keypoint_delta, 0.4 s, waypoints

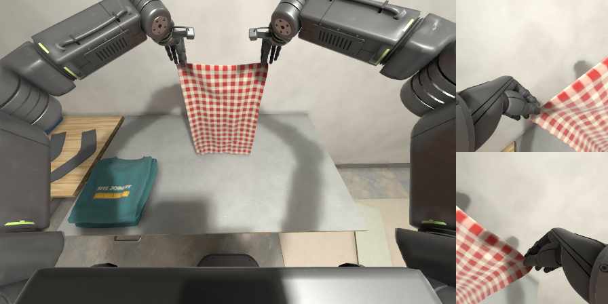R 123 220 561, 1 97 23, -1 -23 97, 0, tips 13 34 106, 18 44 106, 6 44 107, -10 38 102, -24 40 92. L -153 217 557, 1 97 23, 1 23 -97, 0, tips 12 -35 106, 18 -44 106, 4 -42 106, -11 -38 102, -23 -40 92. Base. Head 0 52. Camera 1530, 0 79 61, 100 0 0

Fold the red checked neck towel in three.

R500476511499499509499497508t504539478i498479489m498487493r500500500l500500500 L500477512499499506499498505t505461479i497523488m501512494r500500500 B500500500
